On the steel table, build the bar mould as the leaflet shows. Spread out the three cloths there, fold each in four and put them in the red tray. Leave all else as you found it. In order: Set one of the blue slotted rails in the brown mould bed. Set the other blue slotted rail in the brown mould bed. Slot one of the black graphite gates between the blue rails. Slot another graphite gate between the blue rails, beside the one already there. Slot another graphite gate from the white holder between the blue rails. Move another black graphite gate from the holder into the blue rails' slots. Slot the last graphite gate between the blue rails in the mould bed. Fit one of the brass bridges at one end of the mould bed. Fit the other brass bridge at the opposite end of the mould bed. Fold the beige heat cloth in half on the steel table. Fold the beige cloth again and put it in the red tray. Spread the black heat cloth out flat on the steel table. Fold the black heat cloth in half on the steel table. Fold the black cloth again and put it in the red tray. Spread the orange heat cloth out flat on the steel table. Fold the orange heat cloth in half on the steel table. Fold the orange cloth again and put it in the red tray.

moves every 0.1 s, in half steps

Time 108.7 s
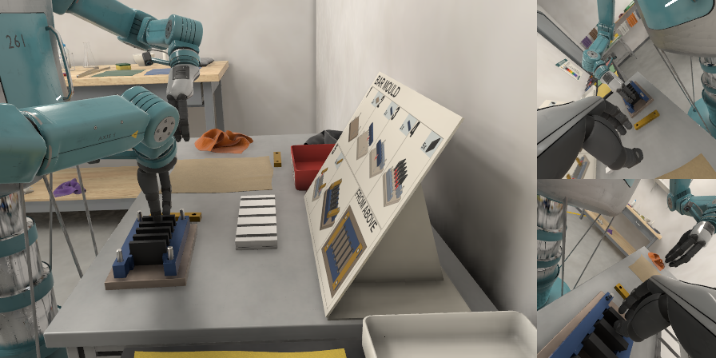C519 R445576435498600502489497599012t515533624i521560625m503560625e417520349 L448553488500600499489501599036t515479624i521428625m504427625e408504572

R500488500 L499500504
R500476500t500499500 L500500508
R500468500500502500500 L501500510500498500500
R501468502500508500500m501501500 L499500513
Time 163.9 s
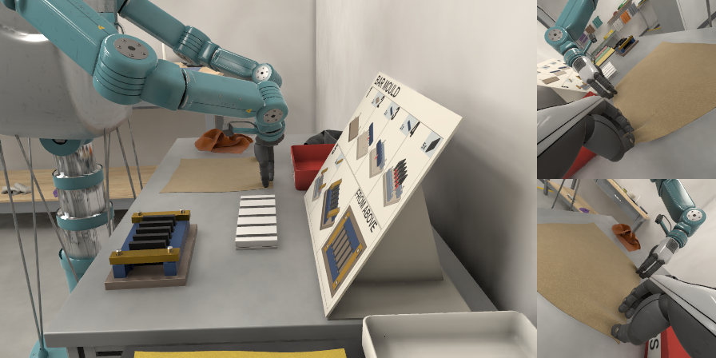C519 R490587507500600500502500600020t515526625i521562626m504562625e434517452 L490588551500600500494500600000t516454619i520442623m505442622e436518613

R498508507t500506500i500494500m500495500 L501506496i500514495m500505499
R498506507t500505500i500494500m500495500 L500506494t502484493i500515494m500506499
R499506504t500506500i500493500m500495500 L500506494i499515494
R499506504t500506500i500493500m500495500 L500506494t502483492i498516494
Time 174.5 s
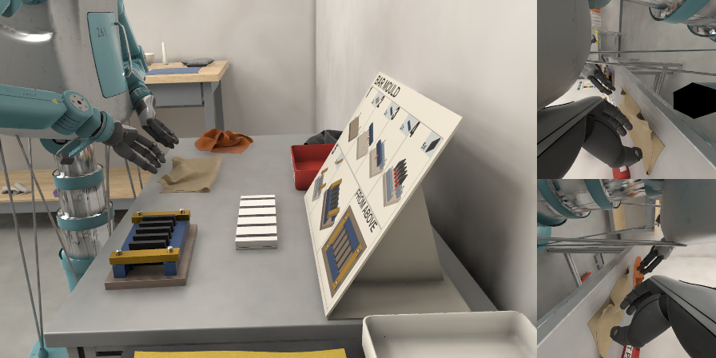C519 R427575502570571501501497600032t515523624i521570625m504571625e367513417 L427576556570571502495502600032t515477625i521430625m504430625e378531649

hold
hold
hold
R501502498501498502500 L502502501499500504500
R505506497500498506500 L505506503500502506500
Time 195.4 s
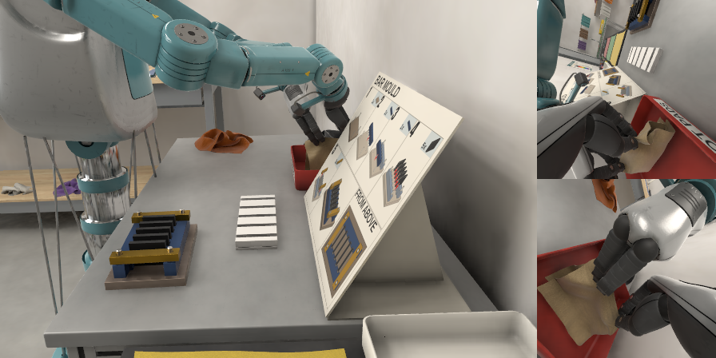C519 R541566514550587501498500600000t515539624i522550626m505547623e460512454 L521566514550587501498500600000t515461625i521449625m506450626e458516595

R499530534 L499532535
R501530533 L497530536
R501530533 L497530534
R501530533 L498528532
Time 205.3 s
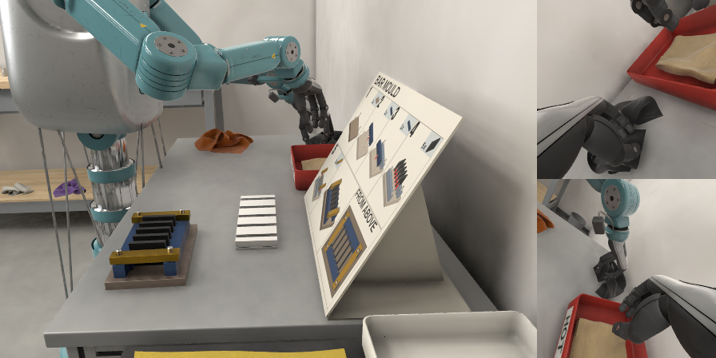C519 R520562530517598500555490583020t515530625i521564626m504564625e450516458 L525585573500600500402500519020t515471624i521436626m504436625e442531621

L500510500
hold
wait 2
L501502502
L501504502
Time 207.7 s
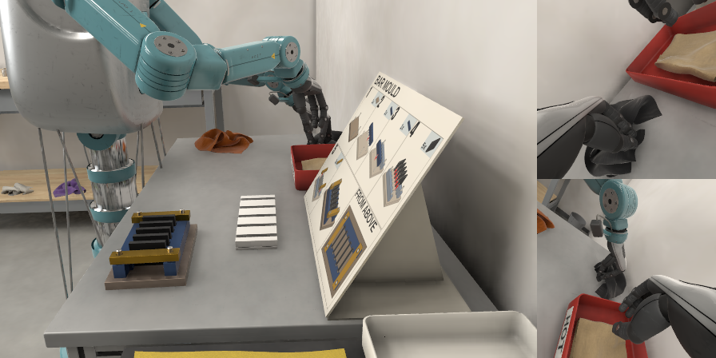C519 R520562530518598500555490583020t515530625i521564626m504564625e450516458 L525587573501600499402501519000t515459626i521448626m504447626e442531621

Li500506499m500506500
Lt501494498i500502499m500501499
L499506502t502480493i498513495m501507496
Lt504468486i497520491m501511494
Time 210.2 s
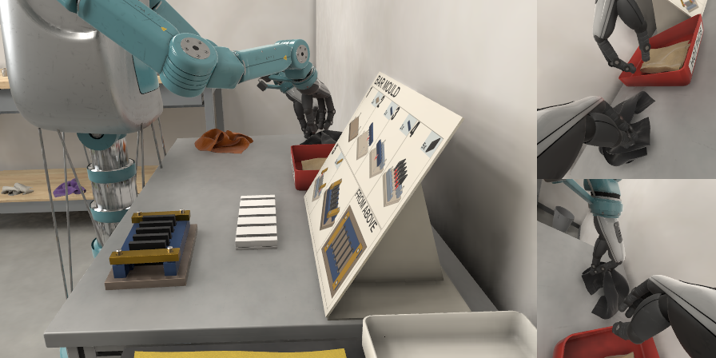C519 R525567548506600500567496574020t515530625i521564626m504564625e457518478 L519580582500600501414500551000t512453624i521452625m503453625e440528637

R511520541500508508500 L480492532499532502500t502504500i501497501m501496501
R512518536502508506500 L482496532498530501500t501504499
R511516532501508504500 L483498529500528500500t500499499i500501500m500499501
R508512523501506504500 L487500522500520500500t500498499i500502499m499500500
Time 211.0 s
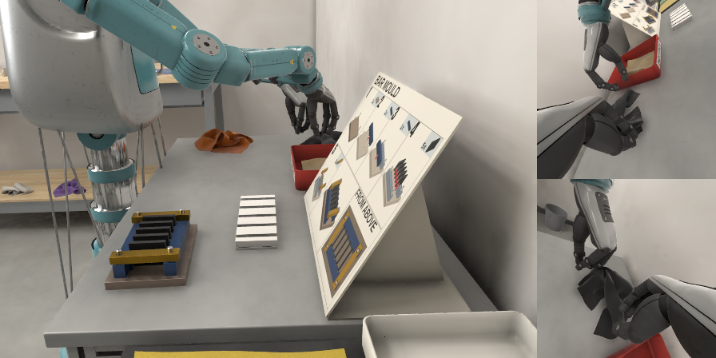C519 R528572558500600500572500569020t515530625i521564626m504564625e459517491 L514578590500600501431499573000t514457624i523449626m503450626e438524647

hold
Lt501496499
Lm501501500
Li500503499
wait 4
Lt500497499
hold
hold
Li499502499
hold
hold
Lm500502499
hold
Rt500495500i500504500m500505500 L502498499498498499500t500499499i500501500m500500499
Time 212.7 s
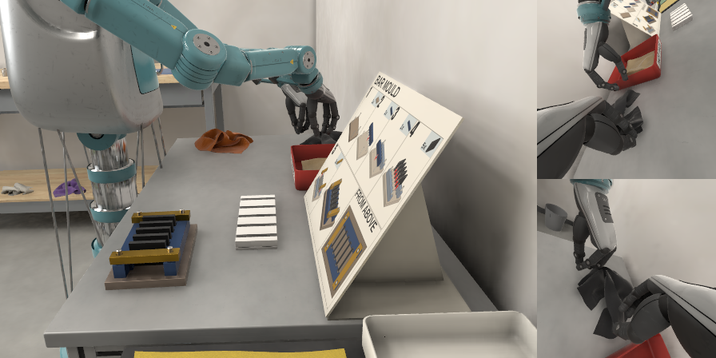C519 R528572558500600500573500569020t515530625i521564626m504564625e459517491 L514578590499600501431499573000t514457624i522449625m504450626e439524646

R501498496500502500500t500494500i500506500m500506500 L503498497497496497500t500508500i501493501m500491500
R499496490 L506494490496490493500t500517500i501484501m500484500
R498496484500504500500 L510490483492484488500t500520500i500483501m500483500
R497494480500504500500 L513488478490478484500t500514500i499487499m500488500
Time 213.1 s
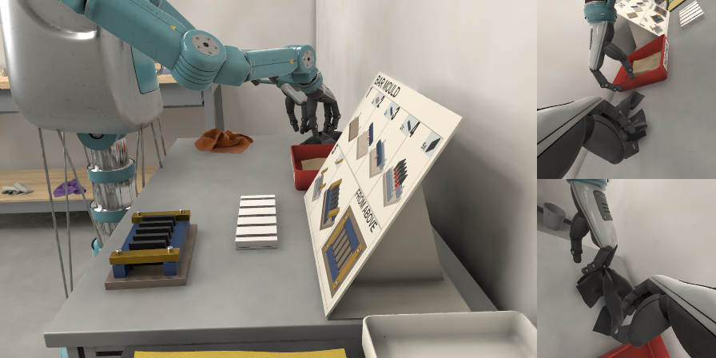C519 R528571556500600500574500568031t515524625i521570626m504570625e459517489 L515577588505600497426505567020t514471624i523435627m504436625e437526646

R498492478500504500500 L514488475487476483500t501507500
R500492475500506500500 L516486475487474481500
R498492476500506500500e499496473 L516488475487474481500t501500501i499499500m500499500
R497490474500506500500e499496473 L516490473487474481500
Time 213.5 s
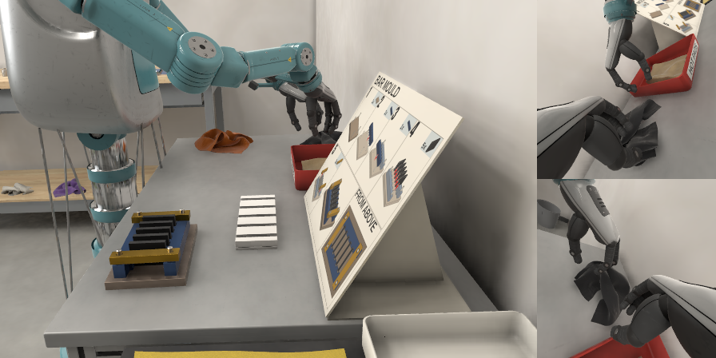C519 R527569551500600500576500565031t515524625i521570626m504570625e458518484 L519574583519598490417521552033t515477624i522430625m504430625e432532642

R499490473500504500500e498498476 L517496473488472480500
R500492475500504500500 L517504471490472480500
R500492475498506501500 L516514469492472479500
R498492476498506501500 L516520469494472479500
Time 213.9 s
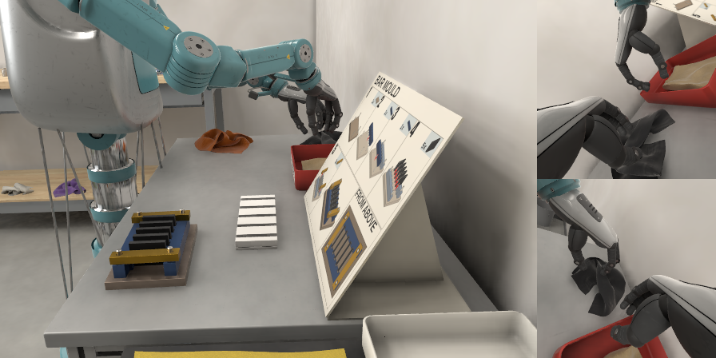C519 R527567545500600500579500562031t515524625i521570626m504570625e457518479 L523575576535593487413537532032t515477625i521429626m504430625e425540630

R497494474500504500500 L517526471495472481500
R497498474500504500500 L516528473495476483500
R497500474500504500500 L511528478498482486500
R498500476500504500500 L507528486499488490500
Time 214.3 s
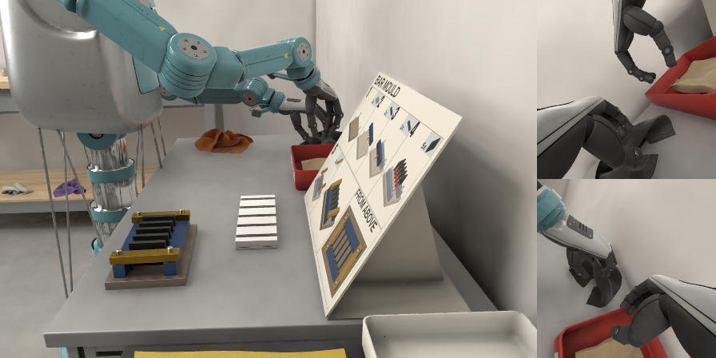C519 R526567540500600500581500559031t515524625i521570626m504570625e456518474 L527580571547588491414548515032t515477625i521429626m504430625e418545612

R498500476 L502526493
R499500480500502500500 L501520496e501500489
R499500488 L502514499e505500503
R500500494 L502508499e503500503
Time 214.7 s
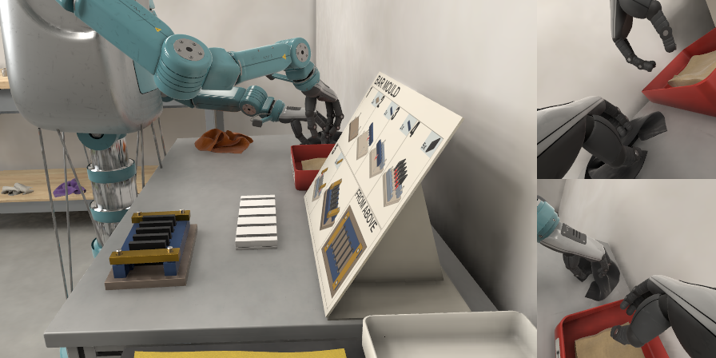C519 R526567536500600500582500558031t515524625i521570626m504570625e455518471 L527584570550586492415550513032t515476625i521429626m504430625e418545607

R499500498 L500504500e501500502
Le501500502
R500500500 Lt501502500
hold
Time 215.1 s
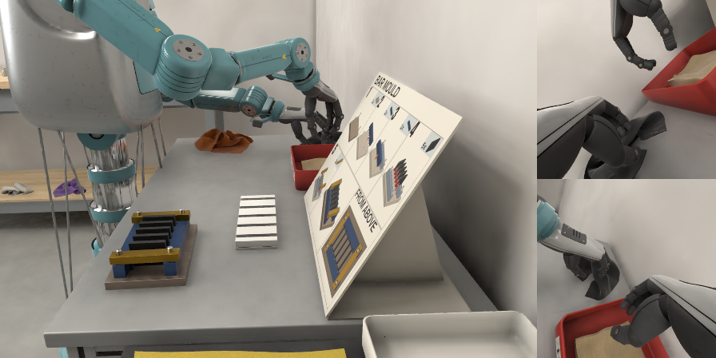C519 R526567535500600500582500558031t515524625i521570626m504570625e454518471 L527584570549587492414550513031t515475624i521429626m504430625e418545608

Lt501503500
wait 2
L496502501t501504500
L492502502500498500500
L486502504501498502500
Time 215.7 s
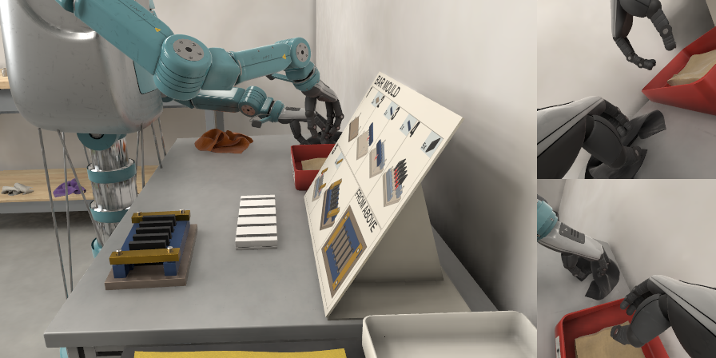C519 R526567535500600500582500558031t515524625i521570626m504570625e455518471 L526584570549587493414550513031t516476624i521429626m504430625e417545608

L480502503501498502500t500504501
L474504505501496504500
L471504506501496504500
L471504506501496504500t499505501
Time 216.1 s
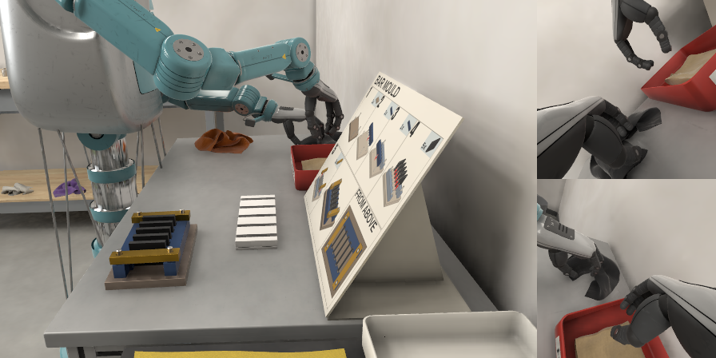C519 R526567535500600500582500558031t515524625i521570626m504570625e455518471 L521585571547588494413548511031t516475624i521429626m504430625e413547608

L471504506501496504500e478506512
L471504506501496504500e483504521
L471504506499496504500e484502525
L472504505499496504500e485502521
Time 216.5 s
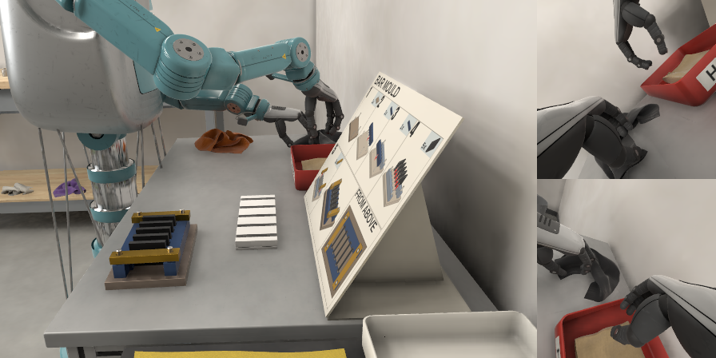C519 R526567535500600500582500558031t515524625i521570626m504570625e455518471 L515585572545589495411545508031t515476624i521429626m504430625e409548612

L476504504501496504500t499506501e488502518
L483506505e493502514
L488506503501498502500e497500513
hold
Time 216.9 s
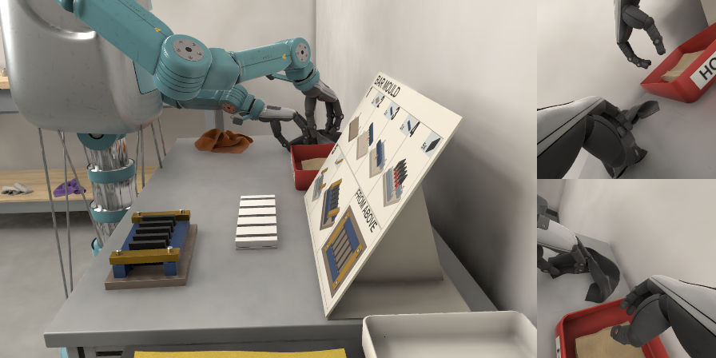C519 R526567535500600500582500558031t515524625i521570626m504570625e454518471 L512585573544590496411544507031t515475624i521429626m504430625e407548615

hold
Lt500507501
L498504501
Lt500508501
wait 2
L500506500501498502500
L500508500500496506500e512498505
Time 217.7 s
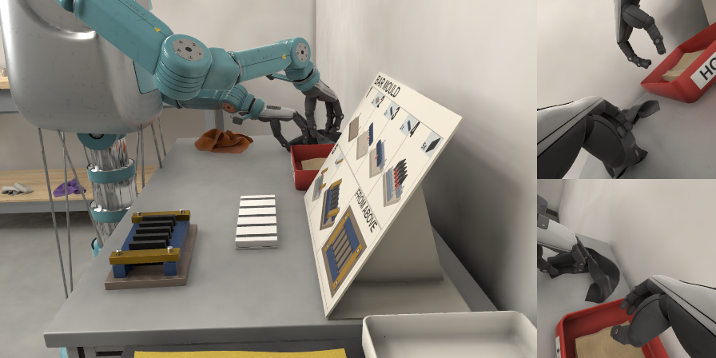C519 R526567535500600500582500558031t515524625i521570626m504570625e454518471 L512585573543590497410543506032t515476624i521429626m504430625e407548615

L501508502499492513500e523496508
L503508503500486516500t500508501e533494506
L505510503499482521500e537490500
L505512503500482523500e542488495
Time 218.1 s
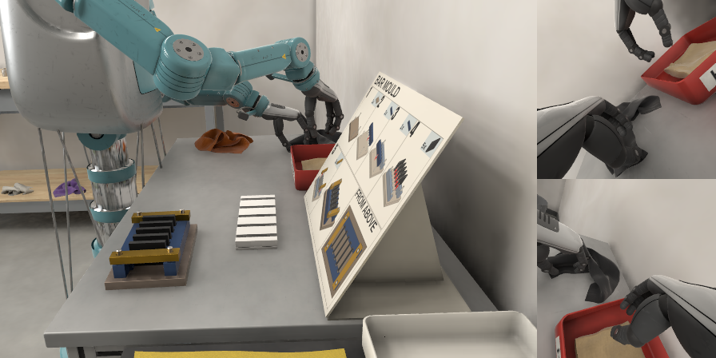C519 R526566535500600500582500558031t515524625i521570626m504570625e455518471 L512585573532595500405532497032t515476624i521429626m504430625e414546616

L505512505499482525500e544486494
L503512505499480527500e546486494
L503512505497480528500e545484492
L503512503497482526500t500509501e538486486
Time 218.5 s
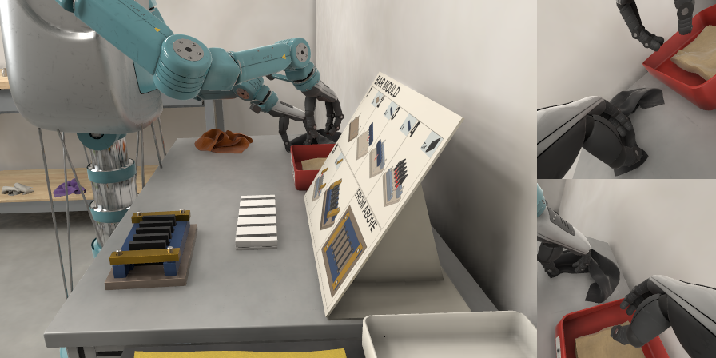C519 R526567535500600500582500558031t515524625i521570626m504570625e454518471 L513586574514599502402514484032t515477624i521429626m504430625e423543615

L501512504496484524500
L501510504497486519500
L501510502498490515500t500506500
L499508502498494509500
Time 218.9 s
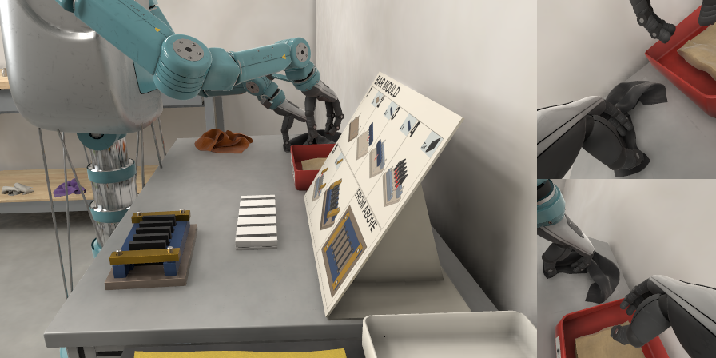C519 R526567535500600500582500558031t515524625i521570626m504570625e454518471 L513587575502600500403502475036t515481625i521429626m504430625e428541611

L498508501499496504500t501502500
Lt501496500i500503500m500501500
Lt501490499i500505499m500502499
Lt501485497i500508498m500504499
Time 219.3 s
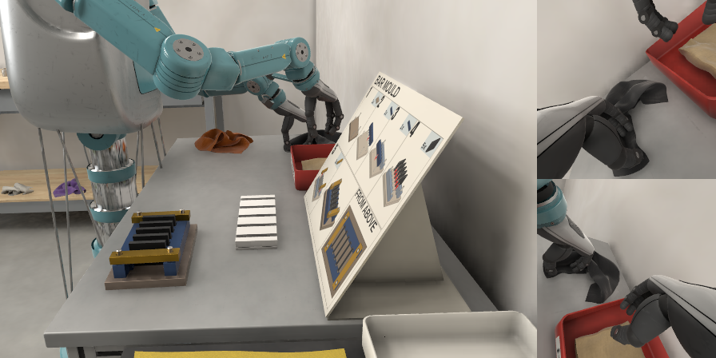C519 R526567535500600500582500558031t515524625i521570626m504570625e454518471 L513587575500600500404500474030t515477624i521433625m504431625e429541611

hold
Lt500496499i500502500
Lt500502501i500499501
Lt500504502i500498501
L498506501m500500501
hold
L500508500m500501501
Li500499501
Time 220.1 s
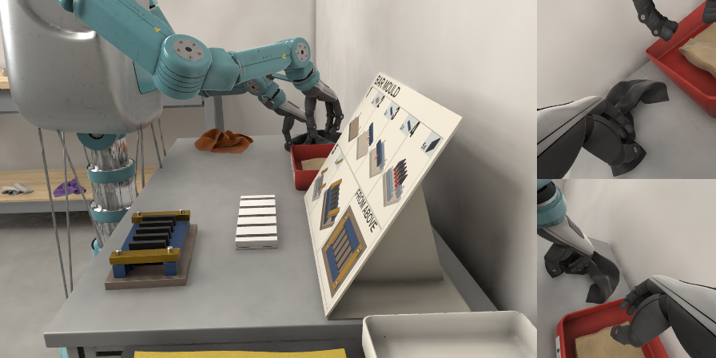C519 R526567535500600500582500558031t515524625i521570626m504570625e454518471 L513587575500600500404500474021t515471624i521436625m504435625e429541611

hold
L498508501
hold
Lt500495499i500503499m500502499
Lt501485496i500510497m500506498
Lt503474491i499517494m500509497
L498504501t503474490i499516494m500509497
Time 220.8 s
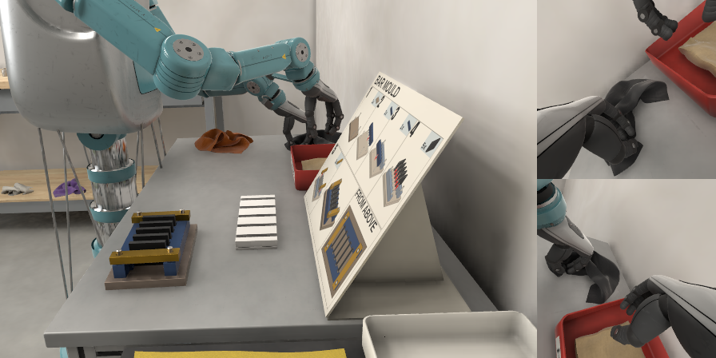C519 R526567535500600500582500558031t515524625i521570626m504570625e454518471 L513588575500600500404500474000t516458620i521446622m504441623e429541611

L499502498i499512495m500507498
L500504500m501505499
Lt503485493i500513495m501506499
L500506500t503484493i500514495
Lt503483492i500514495m500507498
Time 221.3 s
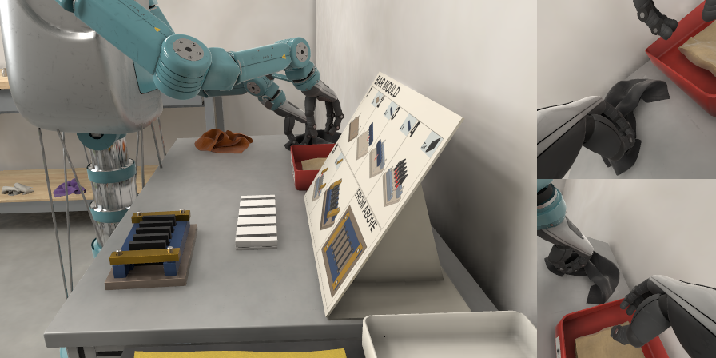C519 R526566535500600500582500558031t515524625i521570626m504570625e455518471 L513588575501600500404500474000t515455620i520447623m505445623e429541611

Lt503482491i500515494
Lt503481491i500516493m500508497
hold
L498506501t503481491i496513494
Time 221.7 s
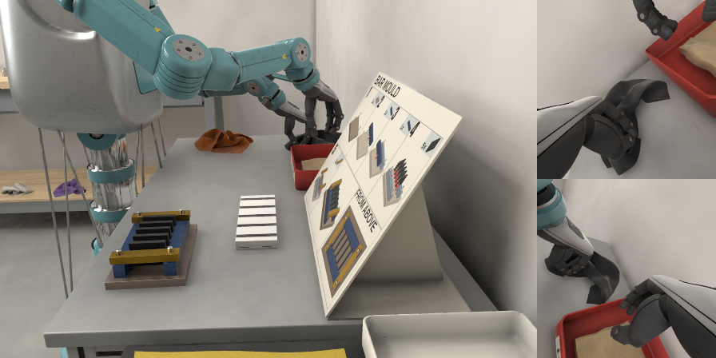C519 R526567535500600500582500558031t515524625i521570626m504570625e455518471 L513588575501600500404501474000t515455620i524450623m504446623e429541611

Lt503480490m501508497
hold
Lt503482491i494509495m501509497
Lm500509497
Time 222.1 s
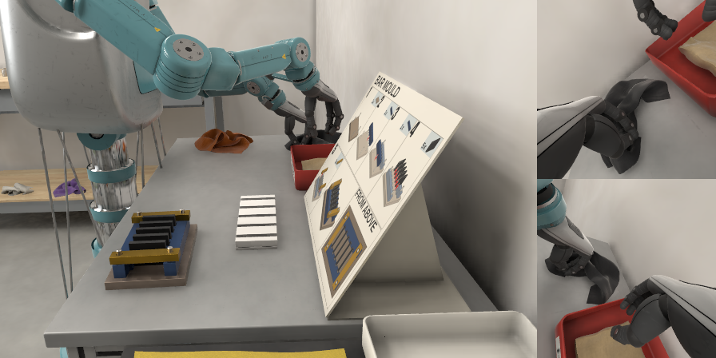C519 R526567535500600500582500558031t515524625i521570626m504570625e454518471 L513588575500600500404500474000t515452620i524452623m505447623e429541611

Li495511495
Li497514493
hold
Lt505481490i498515492
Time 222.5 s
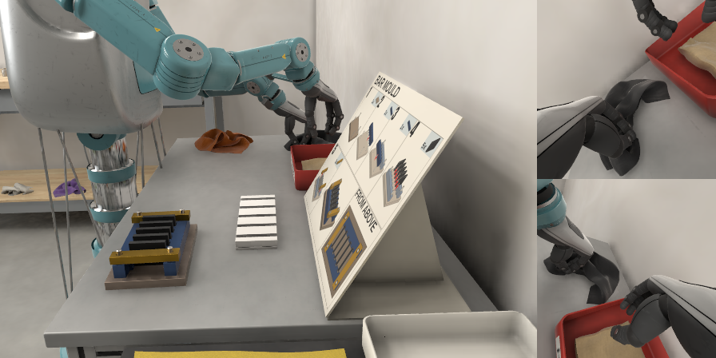C519 R526567535500600500582500558031t515524625i521570626m504570625e454518471 L513588575501600500403500474000t513452620i520450623m503447623e429541611

Li499516492
hold
hold
L500502500m501509497
L498500501501502502500
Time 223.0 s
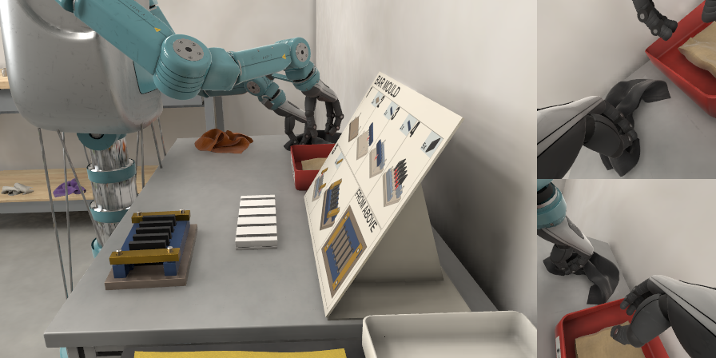C519 R526567535500600500582500558031t515524625i521570626m504570625e454518471 L513587575500600500403500474000t514452620i522452623m503447624e429541611

L498496501501506502500m501509496
L499490502500508500500e506496521
L498486507500512500500e510494537
L495484512500518500500e507494542
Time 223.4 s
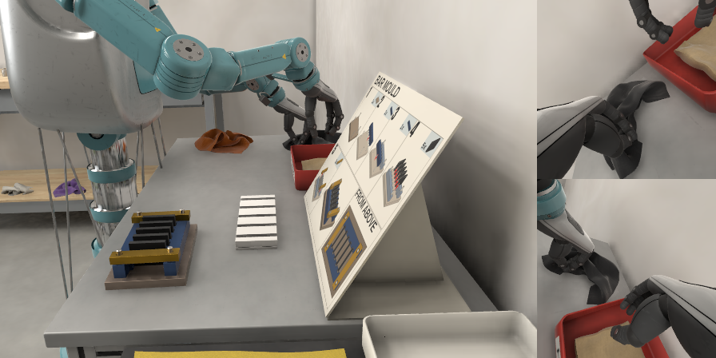C519 R526567535500600500582500558031t515524625i521570626m504570625e455518471 L512585576500600500402500481000t514452620i522452623m503447624e430540615

L492486517500526500500
L493486519500530500500
L491490519499530502500
L491490521499532502500e490498540
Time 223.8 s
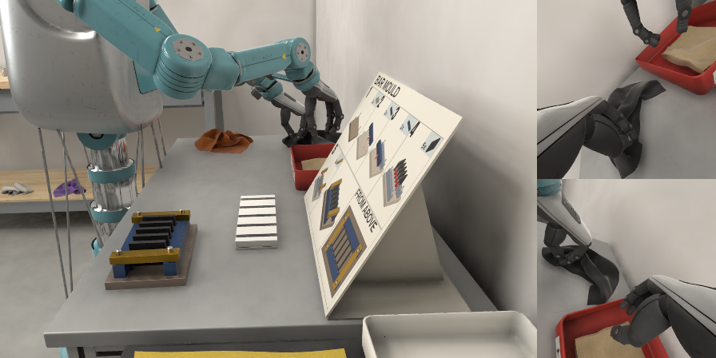C519 R526567535500600500582500558031t515524625i521570626m504570625e454518471 L510583580499600500400499502000t513452620i522452623m503447624e429539624

L491492521500532500500
L489492522500532500500
L488494524500532500500
L490496525500532500500
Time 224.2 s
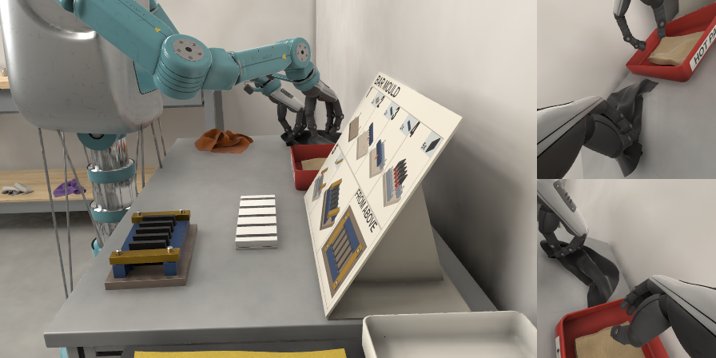C519 R526567535500600500582500558031t515524625i521570626m504570625e454518471 L508581584500600501403499526000t513452620i522452623m503446624e427538633

L488500526498532501500
L488500526498532501500
L488500526500532500500
L488500524500532500500
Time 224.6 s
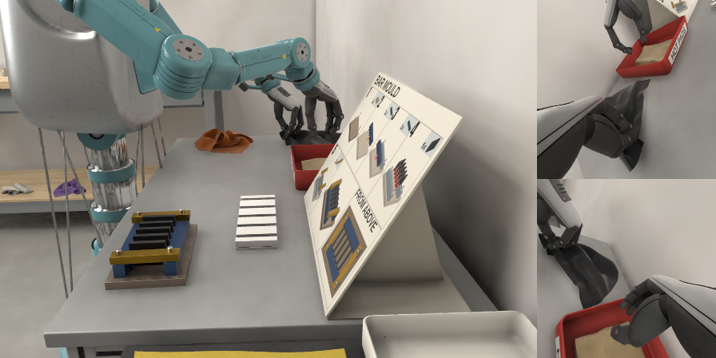C519 R526567535500600500582500558031t515524625i521570626m504570625e454518471 L506581589500600500411500545000t513452620i522453623m503446625e426534643

L489500522500530500500
L491500521498524501500
L494500516499518502500
L496500509501512502500
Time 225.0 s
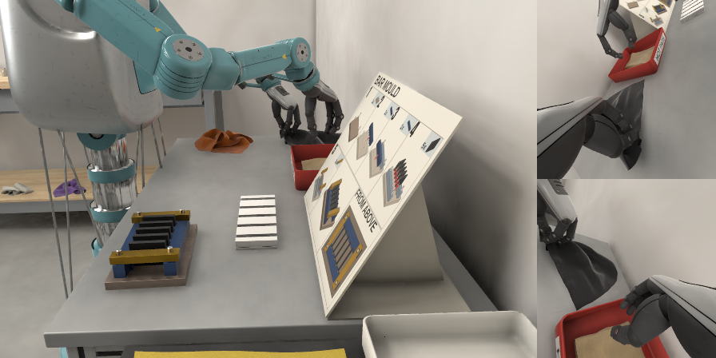C519 R526567535500600500582500558031t515524625i521570626m504570625e454518471 L504581593499600500421499562000t513452620i522453623m503446625e427531649

L499500502
hold
hold
R498500507500498500500t500498500i500501500m500502500 L497500503500502500500
R497502513500496500500 L495500505
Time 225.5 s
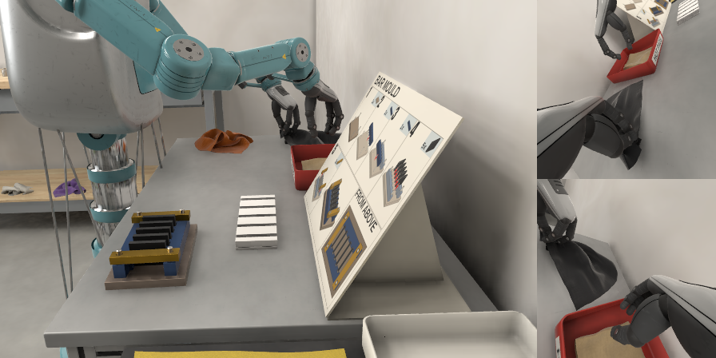C519 R526567536500600500581500558032t515524624i521570626m504571625e455518471 L504581594499600500422499563000t513452620i522453623m503446625e427530650

R494502522500490500500m500501500 L490500509500504500500
R490504532501486502500 L487498512500508500500
R488504540501482502500 L483496515500510500500m502511495
R486504547500480500500 L482496517498512501500
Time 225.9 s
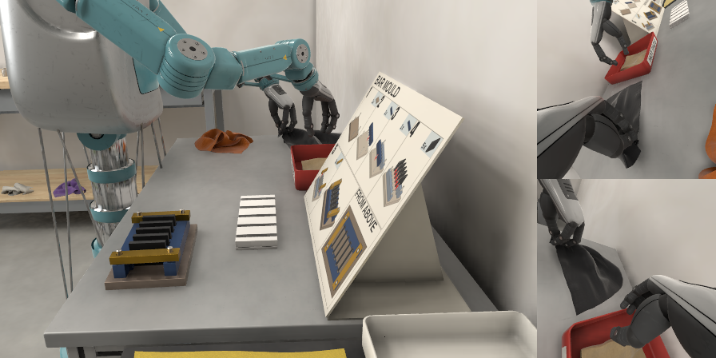C519 R524567542500600500575500566034t515522624i521571626m504572625e456518475 L501581596499600501426499567000t513452620i522453623m503446625e425529653

R484506548500480500500 L482498519498512501500
R484510548500480500500 L480498520500512500500
R484512548502482499500 L480498518500512500500
R483514546502482499500 L480496518499512498500
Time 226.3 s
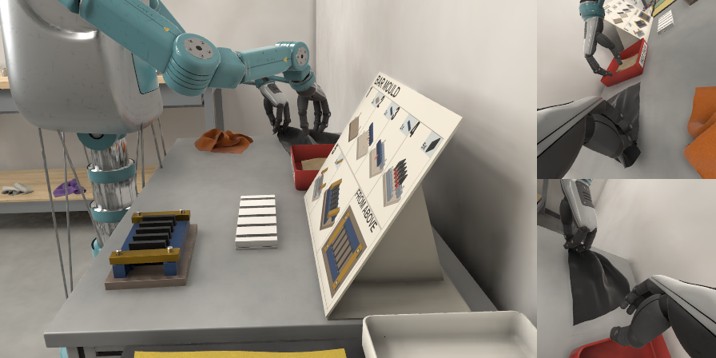C519 R521569552500600500565500576034t515522624i521571626m504572625e457519481 L497580600499600500432500573000t513452620i522453623m504446625e422526658

R483518544500482500500 L482496519499512498500
R485520543500484500500 L482498517500512500500
R486518539500486500500 L484498517500510500500
R487516535500488500500 L485498514500508500500
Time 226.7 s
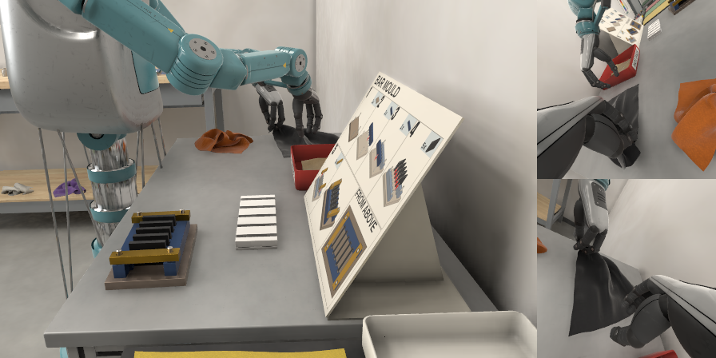C519 R517573561500600500556500583034t515522624i521571626m504572625e457519487 L493579604500600500438500578000t513452620i522453623m504446625e420524662

R490512523500490500500 L489498511500506500500
R494508516500494500500 L493500506
L497500503500502500500
R499500502
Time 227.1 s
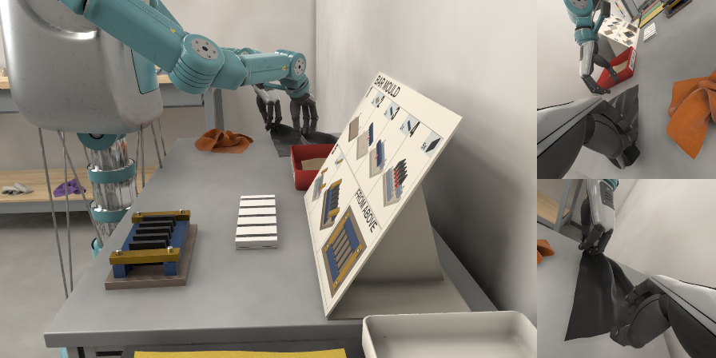C519 R516575565500600500551500586034t515522624i521571626m504572625e457519491 L491579605500600500440500580000t513452620i522453623m504446625e419523664

hold
hold
hold
R494504502500502500500
R486512502500504500500
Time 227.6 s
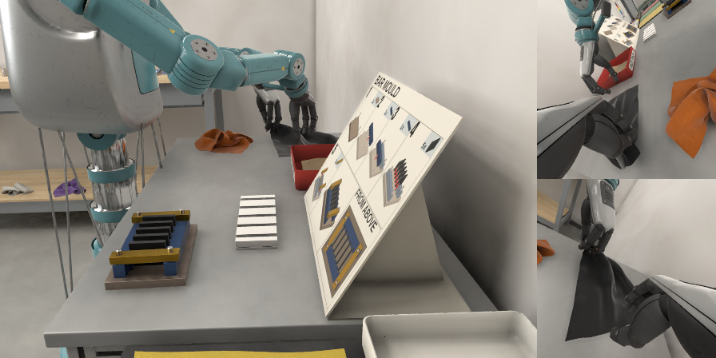C519 R515575565500600500552500585034t515522624i521571626m504572625e457520490 L491579605500600500441500580000t513452620i522453623m504446625e419523664

R472522503500508500500
R464528504500512500500
R460532507502512499500
R464534506500510500500
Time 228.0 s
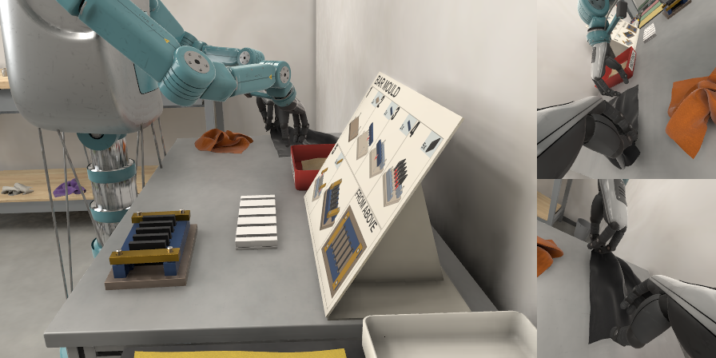C519 R508581566500600500559500581034t515522624i521571626m504572625e453525488 L491579605500600500441500580000t513452620i522453623m504446625e419523664

R476532502500508500500
R486526502
R492518500
R496510499
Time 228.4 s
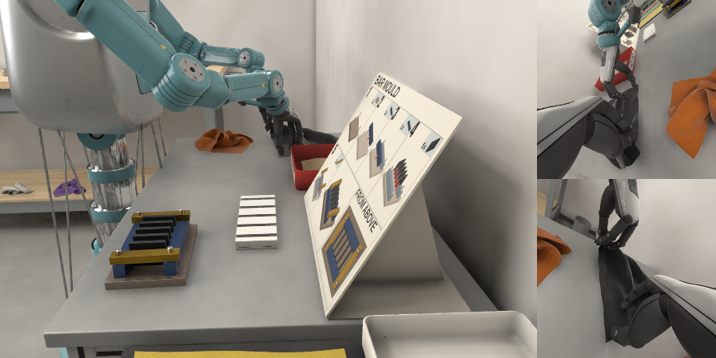C519 R505586567500600501561500579034t515522624i521571626m504572625e450528488 L491579605500600500441500580000t513452620i522453623m504446625e419523664

R500504500
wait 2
R500500500
hold
R500502500
R500504500
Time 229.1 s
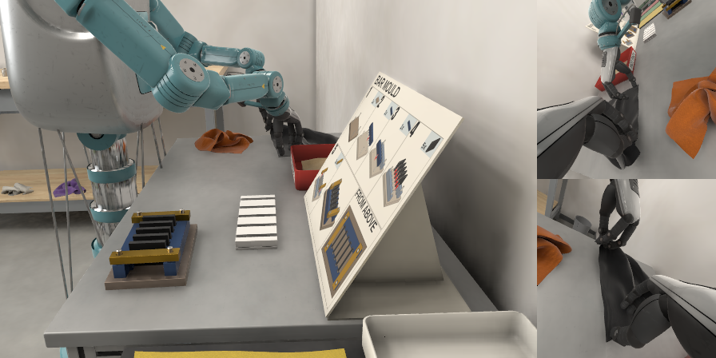C519 R505587567500600500561500579034t515522624i521571626m504572625e449528489 L491579605500600500441500580000t513452620i522453623m504446625e419523664

R500506500
R500508500
hold
R499508498
Ri500501500
hold
Ri500501499
Rt500503500i500496500m500497500
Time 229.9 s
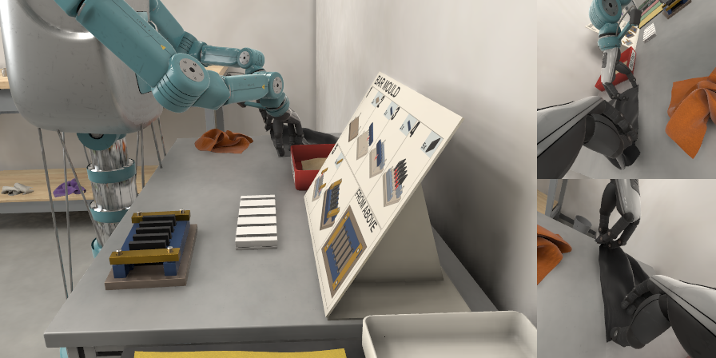C519 R505587567500600500561500579035t515522624i521571625m504572625e449528489 L491579605500600500441500580000t513452620i522453623m504446625e419523664

R501508502t500505500i500495500m500495500
R503508503m500495500
R503508503t500505500i500494500m500495500
R503506503t500505500i500495500m500495500
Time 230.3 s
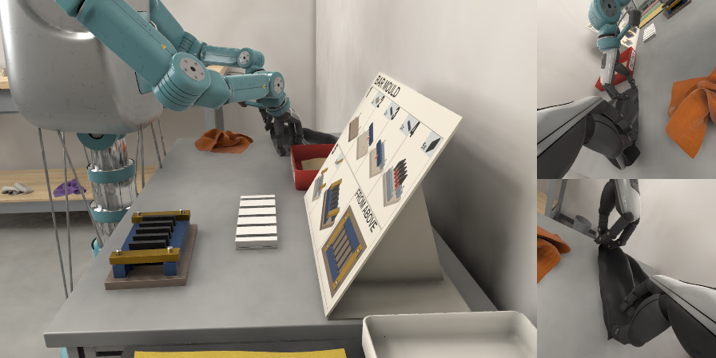C519 R505587567500600500561500579025t515525624i521565626m504566625e450528490 L491579605500600500441500580000t513452620i522453623m504446625e419523664

R503506505t500505500i500494500m500495500
R505506505t501505500i500494500m500495500
R505506505t501505500i500494500m500495500
R503508503t501505500i500494500m500495500
